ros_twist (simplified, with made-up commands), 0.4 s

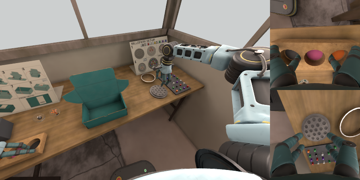R 560 -337 929, 0 0 -100, 100 0 0, 61, tips 19 -39 131, 19 39 131, -19 39 131, -19 -39 131. L 342 516 831, 0 0 -100, -14 99 0, 112, tips 18 92 115, 19 -92 115, -19 -46 134, -19 45 134. Base. Camera 131 -20 1351, 66 -18 -73, -26 -97 0

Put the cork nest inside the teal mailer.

right_twist: {linear: {x: 0.000, y: 0.000, z: 0.000}, angular: {x: 0.00, y: 0.00, z: 0.00}}
right_gripper: {position: 0.062}
right_thumb: {thumb_x: 0.000, thumb_y: 0.000, thumb_z: 0.000}
right_index: {index_x: 0.000, index_y: 0.000, index_z: 0.000}
right_middle: {middle_x: 0.000, middle_y: 0.000, middle_z: 0.000}
right_ring: {ring_x: 0.000, ring_y: 0.000, ring_z: 0.000}
left_twist: {linear: {x: 0.006, y: -0.024, z: 0.188}, angular: {x: 0.00, y: 0.00, z: 0.00}}
left_gripper: {position: 0.112}
left_thumb: {thumb_x: 0.000, thumb_y: 0.000, thumb_z: 0.000}
left_index: {index_x: 0.000, index_y: 0.000, index_z: 0.000}
left_middle: {middle_x: 0.000, middle_y: 0.000, middle_z: 0.000}
left_ring: {ring_x: 0.000, ring_y: 0.000, ring_z: 0.000}
cmd_vel: {linear: {x: 0.000, y: 0.000}, angular: {z: 0.000}}
